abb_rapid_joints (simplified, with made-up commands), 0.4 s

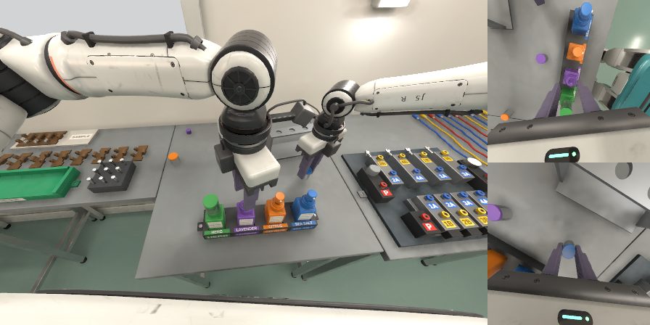R joints 110 33 -126 96 -75 65 20, 484 -189 44, 0 0 -100, 56 -83 0, 30. L joints 100 16 -86 113 101 -92 -146, 329 9 155, 0 0 -100, -90 -44 0, 42. Torso joints 371. Base. Camera 147 3 486, 64 3 -77, 4 -100 0
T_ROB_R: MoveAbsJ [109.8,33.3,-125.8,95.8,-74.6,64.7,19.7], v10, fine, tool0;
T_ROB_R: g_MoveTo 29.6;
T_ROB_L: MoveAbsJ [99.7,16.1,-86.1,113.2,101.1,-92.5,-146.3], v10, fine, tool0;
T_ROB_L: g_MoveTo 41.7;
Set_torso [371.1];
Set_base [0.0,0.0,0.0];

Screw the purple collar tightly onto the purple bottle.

T_ROB_R: MoveAbsJ [121.3,37.3,-121.3,107.1,-69.0,73.2,25.8], v300, fine, tool0;
T_ROB_R: g_MoveTo 17.6;
T_ROB_L: MoveAbsJ [101.8,21.7,-88.6,104.3,103.9,-94.2,-126.4], v200, fine, tool0;
Set_torso [369.5];
Set_base [-0.1,0.0,0.0];
